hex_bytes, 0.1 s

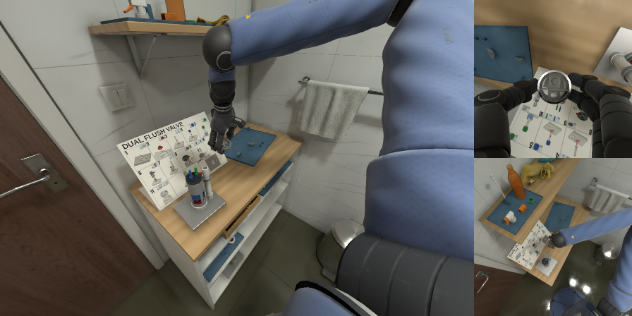R -53 352 577, -4 94 33, -52 26 -81, 44, tips 0 -33 176, 15 33 178, -15 34 178. Base. Head -27 37. Camera 569, 0 60 80, 100 0 0

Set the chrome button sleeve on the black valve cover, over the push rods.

80186A7C17CD8178D6CE5800800800800800800800800800800800800800800
